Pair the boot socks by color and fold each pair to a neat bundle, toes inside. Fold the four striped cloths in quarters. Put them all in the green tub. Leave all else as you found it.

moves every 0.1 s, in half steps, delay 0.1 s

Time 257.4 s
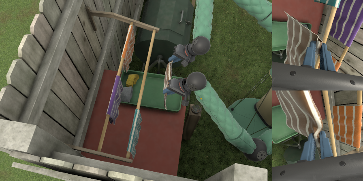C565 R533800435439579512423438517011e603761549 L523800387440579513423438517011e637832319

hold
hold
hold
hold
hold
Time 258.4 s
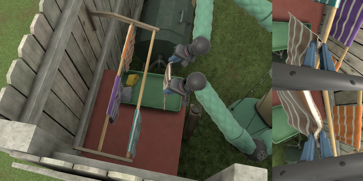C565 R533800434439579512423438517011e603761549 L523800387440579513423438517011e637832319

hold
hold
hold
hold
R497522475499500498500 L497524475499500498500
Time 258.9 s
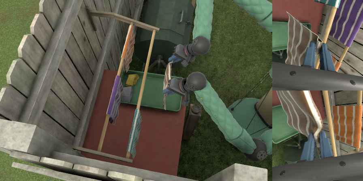C565 R533800435439579512423438517011e603761549 L523800388440579513423438517011e637832319

R489550452500500496500 L488552450500500496500
R484568437499500494500 L483570435499500494500
R482566438499500494500e459520437 L482568438499500494500
R486568447e464522442 L485566445
R489566452498500496500e464526442 L489564452498500496500
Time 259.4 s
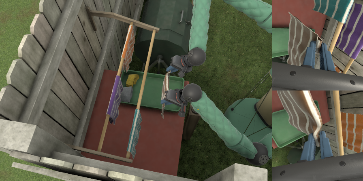C565 R530812424443581512421442517011e596763539 L520813376443581512421442517011e640839314

R491566458497500495500e463532445 L490564456497500495500
R491568462497500495500e464534446 L490566460499500494500
R490570465497500495500e466534447 L490570465499500494500
R488570466497500495500 L489574468497498495500
R490574469499500494500 L489574468497498495500
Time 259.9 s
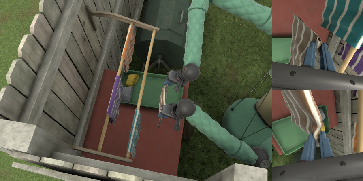C565 R526829414446584511418445518011e590768528 L516830366447584512418445518011e645847310

R492574473 L491572471500500496500
R493574477498500496500 L493574475500500496500
R494574478497500495500 L493574477498500496500
R492576479497500495500e475544456 L492576479497500495500
R492578479498500496500 L492578479
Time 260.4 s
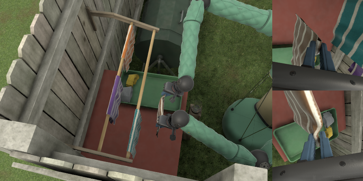C565 R523852406451587510415450518011e584778520 L513852358451587510415450518011e648856309

R493578481498498496500 L492578479500500496500
R491578482499498494500 L492580479499500494500
R492580484499500494500 L491580482
R493580486498500496500e479554459 L493582486498500496500
R495584489498500496500e481552460 L494584487497500495500
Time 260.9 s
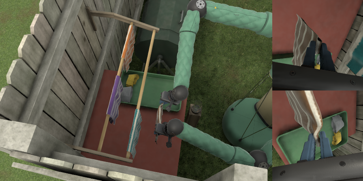C565 R520873401455589509413454518011e580788513 L510874353455589510413454518011e650863310

R494580492497500495500e483554464 L494580492497500495500
R496584495497500495500e483560464 L496584495500500496500
R496580495498500496500 L496578495500500496500
R499550498499500498500 L498548496
L504516498
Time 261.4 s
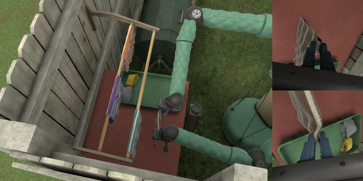C565 R518896399459591508411459519011e577799508 L507896351460591509411459519011e651870314

hold
hold
R504496498
hold
R500500500 L500498500
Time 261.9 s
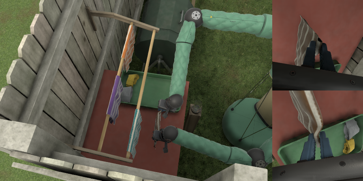C565 R518898399460591508411459519011e576801508 L508899351460591509411459519011e651871314

R499500503 L499498503
L499496503
R503496501
hold
hold
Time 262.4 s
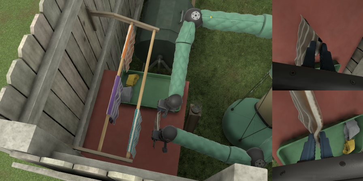C565 R517899400460591508411459519011e576801508 L507899351460591508411459519011e651871315

hold
hold
hold
hold
hold
